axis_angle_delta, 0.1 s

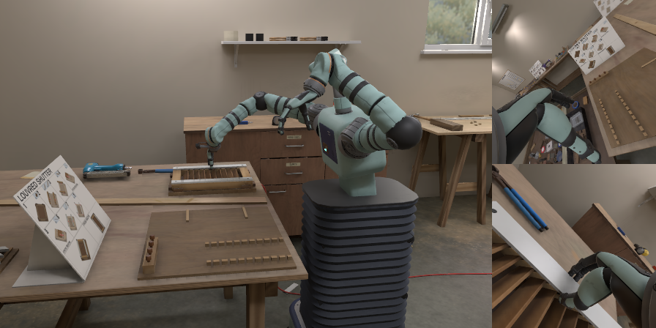R 565 -432 862, 1 0 -100, 0 -100 0, 29, tips 12 18 105, 20 59 106, 5 59 105. L 342 374 1200, 0 0 -100, -94 -34 1, 81, tips 13 10 103, 18 -89 104, 3 -90 105. Base. Camera 630 1552 1441, -11 -95 -28, -99 12 0

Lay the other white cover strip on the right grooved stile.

right position: 0.0 0.1 -0.2; gripper: 1.5; thumb: 0.1 1.5 -0.3; index: -0.1 -0.9 -0.2; middle: 0.0 -0.7 -0.2
left position: 0.0 0.0 0.0
base: 0.0 0.0 0.0
